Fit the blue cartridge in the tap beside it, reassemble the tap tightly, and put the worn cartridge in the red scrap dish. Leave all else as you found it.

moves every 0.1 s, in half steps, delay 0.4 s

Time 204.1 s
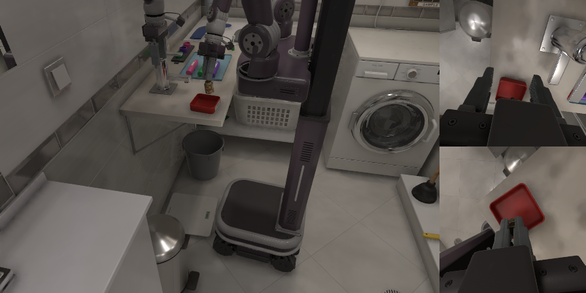C538 R490629522483591461422512562009e530516558 L447610522500600500522500598058e496509498

R496536495
R502526499 L504498501
R503518501
R503514501
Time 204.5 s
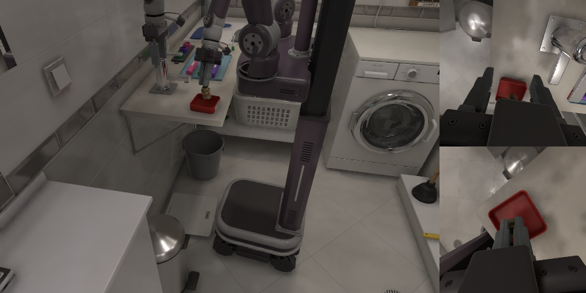C538 R486635518483591462422512562009e526522555 L447610522500600500522500598058e496509498

R502514499
hold
hold
hold
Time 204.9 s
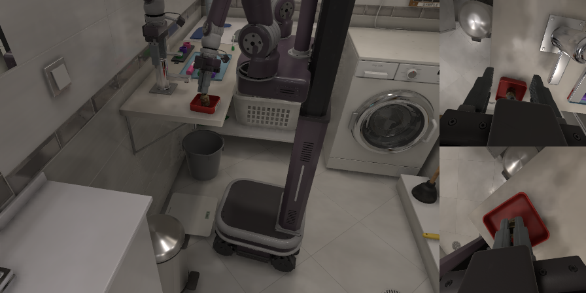C538 R486640518483591461422512562009e525526554 L447610522500600500522500598058e496509498

R502504499501500497520
R503500501499500498525
R502494499
R502492499
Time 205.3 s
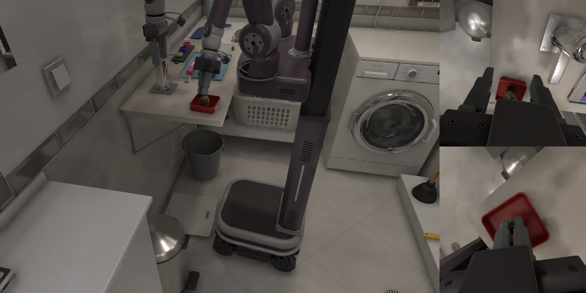C538 R486641518482590461422511562009e525527554 L448610522500600500522500598058e496509498

R503486501
R503472501
R505448503
R506428504
